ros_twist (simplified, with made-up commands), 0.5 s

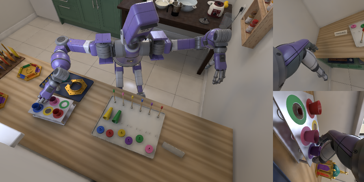R 318 -614 98, -22 -68 -70, 95 -30 -1, 52, tips 15 13 125, 23 80 126, 6 80 126, -10 40 66. L 413 440 300, 0 0 -100, -100 0 0, 96, tips 15 12 123, 21 -106 124, 4 -106 125, -13 -107 122. Base. Camera 904 -128 944, -55 13 -83, 15 99 5

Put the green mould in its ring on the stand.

right_twist: {linear: {x: 0.036, y: 0.088, z: 0.102}, angular: {x: 0.33, y: 0.11, z: 0.25}}
right_gripper: {position: 0.052}
right_thumb: {thumb_x: 0.000, thumb_y: 0.000, thumb_z: 0.000}
right_index: {index_x: 0.000, index_y: 0.000, index_z: 0.000}
right_middle: {middle_x: 0.000, middle_y: 0.000, middle_z: 0.000}
right_ring: {ring_x: 0.000, ring_y: 0.000, ring_z: 0.000}
left_twist: {linear: {x: 0.000, y: 0.000, z: 0.000}, angular: {x: 0.00, y: 0.00, z: 0.00}}
left_gripper: {position: 0.096}
left_thumb: {thumb_x: 0.000, thumb_y: 0.000, thumb_z: 0.000}
left_index: {index_x: 0.000, index_y: 0.000, index_z: 0.000}
left_middle: {middle_x: 0.000, middle_y: 0.000, middle_z: 0.000}
left_ring: {ring_x: 0.000, ring_y: 0.000, ring_z: 0.000}
cmd_vel: {linear: {x: 0.000, y: 0.000}, angular: {z: 0.000}}
